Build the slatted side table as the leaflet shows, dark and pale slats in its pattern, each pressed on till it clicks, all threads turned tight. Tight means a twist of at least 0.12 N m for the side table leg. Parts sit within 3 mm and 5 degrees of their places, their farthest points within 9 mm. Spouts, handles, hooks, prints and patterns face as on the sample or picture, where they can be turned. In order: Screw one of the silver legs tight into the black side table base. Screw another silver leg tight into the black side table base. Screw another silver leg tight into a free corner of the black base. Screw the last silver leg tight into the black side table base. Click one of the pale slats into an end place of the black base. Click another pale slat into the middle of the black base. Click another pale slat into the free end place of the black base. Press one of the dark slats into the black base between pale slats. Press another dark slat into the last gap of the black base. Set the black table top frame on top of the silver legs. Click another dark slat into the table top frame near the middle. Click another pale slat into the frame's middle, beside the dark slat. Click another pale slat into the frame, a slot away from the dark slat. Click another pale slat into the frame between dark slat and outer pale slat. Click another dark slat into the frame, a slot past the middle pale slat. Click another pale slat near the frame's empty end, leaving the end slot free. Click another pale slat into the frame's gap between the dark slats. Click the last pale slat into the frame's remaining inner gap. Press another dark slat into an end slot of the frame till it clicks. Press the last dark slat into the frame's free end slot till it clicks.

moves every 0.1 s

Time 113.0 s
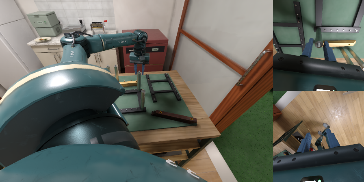C543 R626563194500600500474500403045e587520130 L504598395499600500401499512031e443539352 E557543

L500500500500443500500
L500500500500443500500
L500500500500444500500
L500500500500444500500
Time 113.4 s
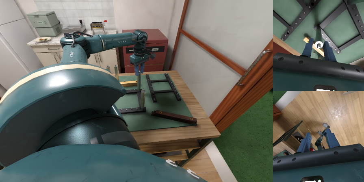C543 R626563194500600500474500403045e587520130 L504598395499600500431499428031e443540352 E557543

L500500500500443500500
L500500500500443500500
L500500500500443500500
L500500500500443500500
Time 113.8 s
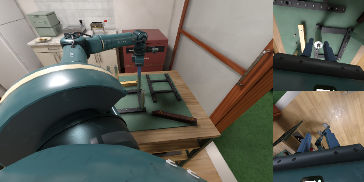C543 R626563194500600500474500403045e587520130 L504598395499600501506501400031e443540352 E557543

Re500501500 L500500500500443500500e501496500
L500500500500443500500
L500500500500443500500
L499501500500443501500
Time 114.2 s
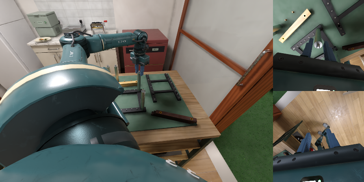C543 R626563194500600500474500403045e587521130 L504599395499600501578501437031e443539352 E557543

L500500500500443500500
L501500500500443500500
L500500500500443500500
L500500500500443500500
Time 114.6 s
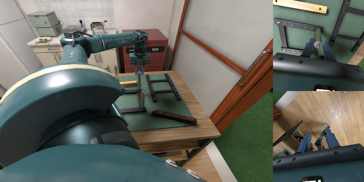C543 R626563194500600500474500403045e587521130 L504599395498600501599502515031e443539352 E557543

L500500500500443500500
L500500500500443500500
L500500500500443500500
L500500500500443500500
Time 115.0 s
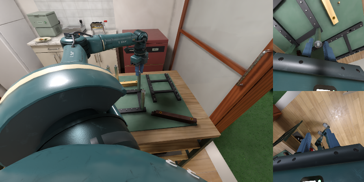C543 R626563194500600500474500403045e587521130 L504599395498600501556500583031e443540352 E557543

L500500500500443500500
L500500500500443500500
L500500500500447500500
L500500500500466500500
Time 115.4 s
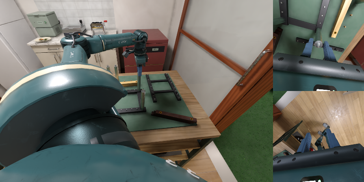C543 R626563194500600500474500403045e587521130 L504599395498600501479499598031e443540352 E557543

L500500500500487500500
hold
hold
L500500500500502500469
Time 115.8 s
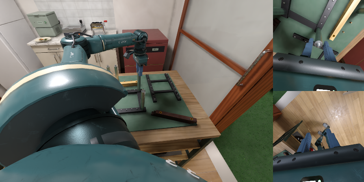C543 R626563194500600500474500403045e587521130 L504599395498600501467499594031e443540352 E557543

L500500500500508500500
L500500500500527500500
L500500500500546500500
L500500500500555500500
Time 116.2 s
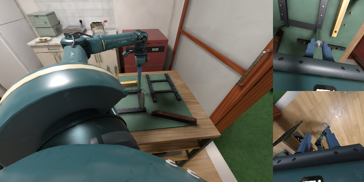C543 R626563194500600500474500403045e587521130 L504599395498600501503500600022e443540352 E557543

L499500500500557500500
L499500500500557500500
L500500501500557500500
L500500501500557500500
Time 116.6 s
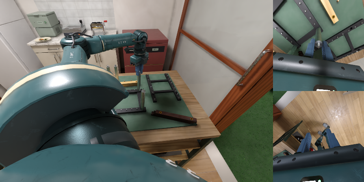C543 R626563194500600500474500403045e587521131 L504599395498600501576501565022e443540352 E557543

L500500501500558500500
L500500501500558500500
L500500501500557500500
L501500501500557500500
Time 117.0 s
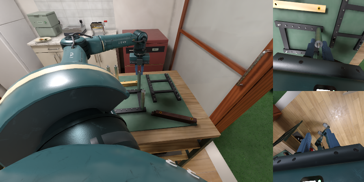C543 R626563194500600500474500403045e587521131 L503599395499600500599502488022e443541352 E557543

L501500501500557500500
L501500501500557500500
L501500501500558500500
L501500501500558500500e500497501
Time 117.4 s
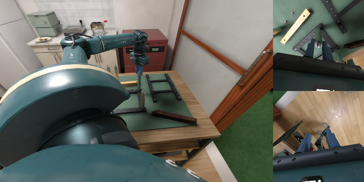C543 R626563194500600500474500403045e587521130 L503599395498600500558501418022e443541352 E557543

L502500501500557500500
L502500501500557499500
L502500500500558499500
L502500500500558499500
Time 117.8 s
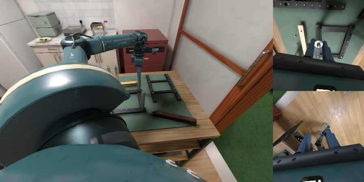C543 R626564194500600500474500403045e587521130 L503599395498600500479500402022e443541352 E557543

L502500500500558500500
L502500500500557500500
L502500500500557500500
L502500499499558500500
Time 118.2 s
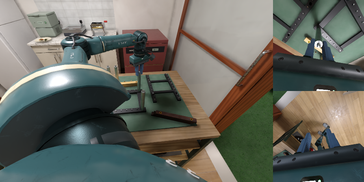C543 R626564194500600500474500403045e587521130 L503599395498600501414499450022e443541352 E557543

L501500499499555500500
L501500499499542500500
L501500499499528500500
L501500499499521500500
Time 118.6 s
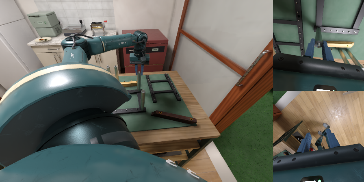C543 R626564194500600500474500403045e587521130 L503599395498600501400498510022e443542352 E557543

L501500499500519500500
L501500499500519500500
L500500499499521500500
L500500499499534500500
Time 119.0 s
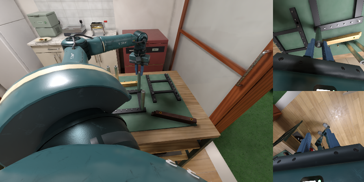C543 R626564194500600500474500403045e587521130 L504599395498600500407498538022e443542352 E557543

L500500499500544500500
L500500499500533500500
hold
hold
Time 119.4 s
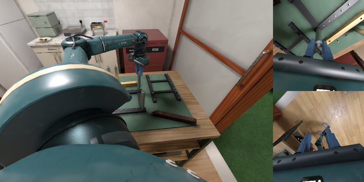C543 R626564194500600500474500403045e587521130 L504599395498600501432498573022e443542352 E557543

hold
L500500500500496500510
L500500500500490500509
L500500500500472500500
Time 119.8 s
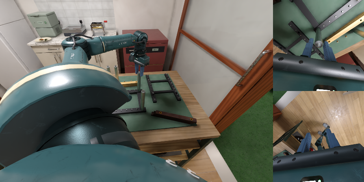C543 R626564194500600500474500403045e587521130 L504599395498600500428498569031e443542352 E557543

L500500500500454500500
L500500500500445500500
L500500500500443500500
L500500500500443500500
